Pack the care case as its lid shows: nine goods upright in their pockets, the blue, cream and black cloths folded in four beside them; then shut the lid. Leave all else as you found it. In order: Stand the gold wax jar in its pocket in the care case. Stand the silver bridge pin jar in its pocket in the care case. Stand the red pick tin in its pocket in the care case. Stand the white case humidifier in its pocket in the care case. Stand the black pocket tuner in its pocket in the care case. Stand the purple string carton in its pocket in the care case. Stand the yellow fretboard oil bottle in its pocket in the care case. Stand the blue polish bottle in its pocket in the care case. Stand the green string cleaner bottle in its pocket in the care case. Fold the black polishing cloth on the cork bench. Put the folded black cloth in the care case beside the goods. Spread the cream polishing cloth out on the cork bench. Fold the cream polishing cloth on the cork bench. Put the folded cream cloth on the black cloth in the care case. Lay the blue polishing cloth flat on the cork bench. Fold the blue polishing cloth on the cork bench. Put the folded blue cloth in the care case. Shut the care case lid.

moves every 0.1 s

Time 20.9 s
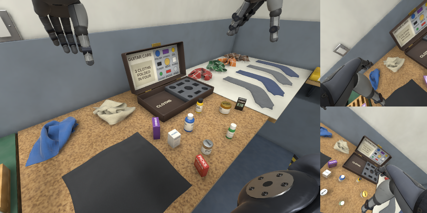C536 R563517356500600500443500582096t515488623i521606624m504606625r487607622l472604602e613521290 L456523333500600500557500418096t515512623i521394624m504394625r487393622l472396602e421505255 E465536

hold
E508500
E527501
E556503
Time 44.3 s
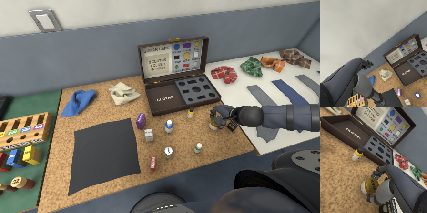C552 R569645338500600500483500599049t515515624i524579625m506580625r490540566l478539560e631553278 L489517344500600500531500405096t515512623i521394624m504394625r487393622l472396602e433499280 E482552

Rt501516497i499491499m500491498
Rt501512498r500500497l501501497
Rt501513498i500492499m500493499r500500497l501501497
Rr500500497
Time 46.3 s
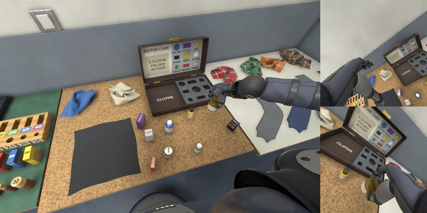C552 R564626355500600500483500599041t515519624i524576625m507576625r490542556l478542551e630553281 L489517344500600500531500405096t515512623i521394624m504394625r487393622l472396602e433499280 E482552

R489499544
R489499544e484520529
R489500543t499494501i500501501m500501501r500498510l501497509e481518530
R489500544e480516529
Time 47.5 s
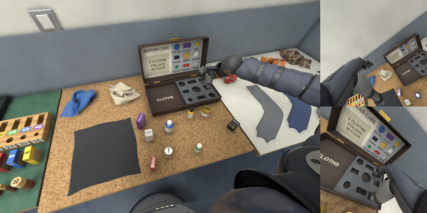C553 R558626381500600500483500599037t515521624i524573626m507573625r490540566l479539560e618565299 L489517344500600500531500405096t515512623i521394624m504394625r487393622l472396602e433499280 E482552

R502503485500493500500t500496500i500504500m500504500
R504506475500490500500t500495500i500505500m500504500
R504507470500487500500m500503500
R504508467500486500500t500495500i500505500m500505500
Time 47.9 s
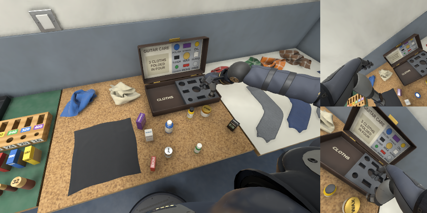C552 R560628371500600500467500594047t515516624i524578626m507578625r490540566l479539560e623562293 L489517344500600500531500405096t515512623i521394624m504394625r487393622l472396602e433499280 E482552

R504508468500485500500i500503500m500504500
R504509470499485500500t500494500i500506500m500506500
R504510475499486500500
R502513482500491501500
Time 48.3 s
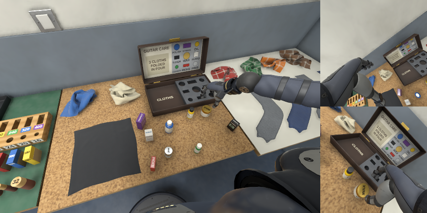C552 R561632359500600500449500586059t514510624i524584626m507584625r490540566l479539560e627557286 L489517344500600500531500405096t515512623i521394624m504394625r487393622l472396602e433499280 E482552

R501517488
R501519494
R500520498
R500520500
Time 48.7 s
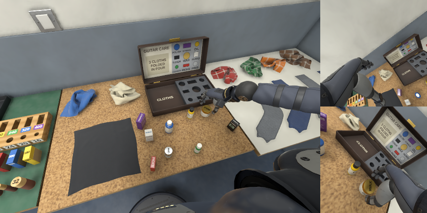C552 R561640357500600500448500585060t514509624i524584626m507584625r490540566l479539560e628558285 L489517344500600500531500405096t515512623i521394624m504394625r487393622l472396602e433499280 E482552

R500520500
R499516500
R500512500
R501509499499500499500
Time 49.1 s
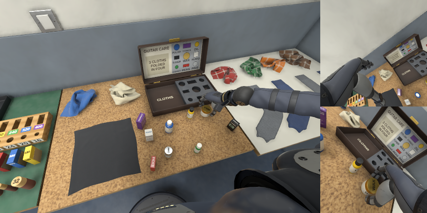C552 R561645357499600502448498585059t514509624i524584626m507583625r490540566l479539560e627561288 L489517344500600500531500405096t515512623i521394624m504394625r487393622l472396602e433499281 E482552

Rm499502501
Rm499503501
Rm499505501
Rt501505500i500497499m499497500
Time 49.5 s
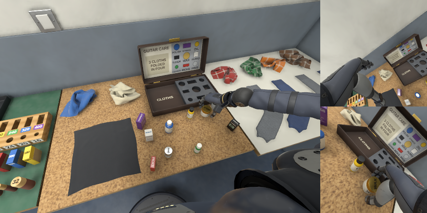C552 R561647356500600501447499585058t515509624i524584626m507581625r490540566l479539560e626561287 L489517344500600500531500405096t515512623i521394624m504394625r487393622l472396602e433499280 E482552

Rt501506500i500496500m500495500
Ri500495500m500495500
Rt500505500i500495500m500495500
Rt500504500i500495500m500495500
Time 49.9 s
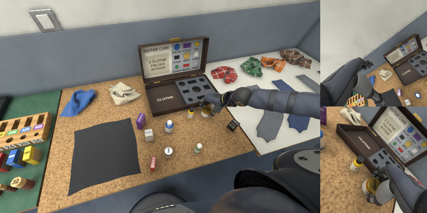C553 R562647356500600500447500585046t515515624i524578625m506575625r490540566l479539560e626562287 L489517344500600500531500405096t515512623i521394624m504394625r487393622l472396602e433499280 E482552

Rt500499500i500495500m500495500
Ri500495500m500500499
Ri500495500m500501499
Ri500495500
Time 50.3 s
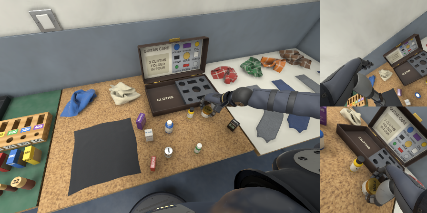C552 R562647357500600500448500585046t515513624i524573625m506575625r490540566l479539560e626562287 L489517344500600500531500405096t515512623i521394624m504394625r487393622l472396602e433499280 E482552

Rt500502500i501500500m500499500
Rt501514499i500496499m500494499r500500499l500501499
Rt501525496i499491498m500489498r500500497l501500497
Rt502530493i498486497m499487496l501500497
